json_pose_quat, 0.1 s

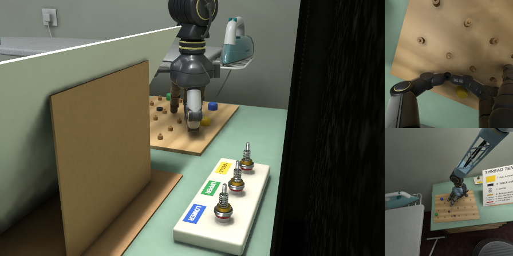R 649 257 777, 0 0 -100, -35 94 0, 9, tips 0 -20 158, 30 120 161, 0 12 160, -30 117 164. Camera 843 -566 1077, -21 92 -34, 97 23 2
{"arm": {"position": [0.649, 0.257, 0.777], "rotation": [0.000, 0.180, -0.984, 0.001], "gripper": 0.009, "thumb": [0.000, -0.020, 0.158], "index": [0.030, 0.120, 0.161], "middle": [0.000, 0.012, 0.160], "ring": [-0.030, 0.117, 0.164]}}

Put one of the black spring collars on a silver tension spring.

{"arm": {"position": [0.649, 0.257, 0.786], "gripper": 0.000, "thumb": [0.000, -0.017, 0.157], "index": [0.030, 0.112, 0.167], "middle": [0.000, 0.008, 0.158], "ring": [-0.030, 0.116, 0.165]}}
